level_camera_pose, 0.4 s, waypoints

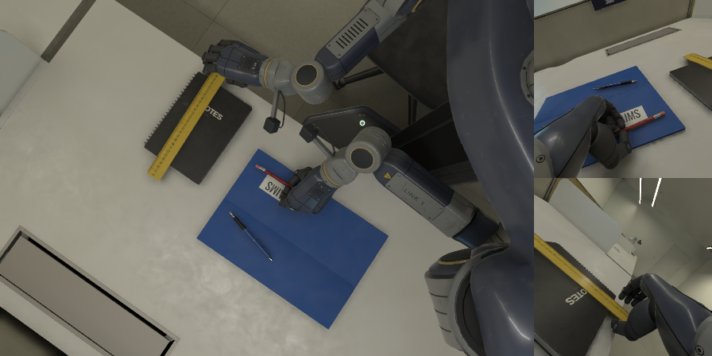R -102 916 312, -44 88 18, -82 -47 32, 37, tips 15 21 124, 21 73 125, 4 73 126, -12 74 122, -28 75 109. L 48 939 66, -31 93 18, 51 0 86, 0, tips 18 -35 106, 19 -53 108, 6 -43 74, -10 -40 66, -21 -39 60. Camera 943, 0 100 9, 100 0 0
R474729328456588518418453532037t500500500i500500500m500500500r500500500l500500500 L512735266469593518551500586000t500500500i500500500m500500500r500500500l500500500

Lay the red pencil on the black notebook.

R477727326461591514415459534042t500497500l500500499 Lt500498498i501504498m500500495r500500496l501500497
